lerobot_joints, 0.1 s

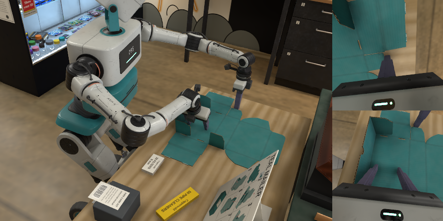R joints 77 29 -90 101 -97 56 -10, 452 37 19, 8 50 -86, 99 -16 0, 72. L joints 73 28 -68 59 70 -94 18, 597 253 12, 0 1 -100, 15 99 1, 0. Torso joints 236. Base. Camera 647 -1099 939, -24 77 -60, 95 32 4
{"right_j1.pos": 76.8, "right_j2.pos": 28.7, "right_j3.pos": -89.9, "right_j4.pos": 100.8, "right_j5.pos": -97.2, "right_j6.pos": 55.9, "right_j7.pos": -10.4, "right_grip.pos": 56, "left_j1.pos": 73.3, "left_j2.pos": 28.0, "left_j3.pos": -67.9, "left_j4.pos": 58.6, "left_j5.pos": 69.8, "left_j6.pos": -94.1, "left_j7.pos": 18.2, "left_grip.pos": 0, "t1.pos": 235.6, "forward.pos": 0.0, "left.pos": 0.0, "turn_left.pos": 0.0}

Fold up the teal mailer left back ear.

{"right_j1.pos": 76.1, "right_j2.pos": 28.2, "right_j3.pos": -90.5, "right_j4.pos": 99.9, "right_j5.pos": -97.8, "right_j6.pos": 55.7, "right_j7.pos": -10.5, "right_grip.pos": 56, "left_j1.pos": 73.4, "left_j2.pos": 27.6, "left_j3.pos": -67.9, "left_j4.pos": 58.4, "left_j5.pos": 70.0, "left_j6.pos": -94.3, "left_j7.pos": 18.3, "left_grip.pos": 0, "t1.pos": 234.7, "forward.pos": 0.0, "left.pos": -0.1, "turn_left.pos": 0.0}
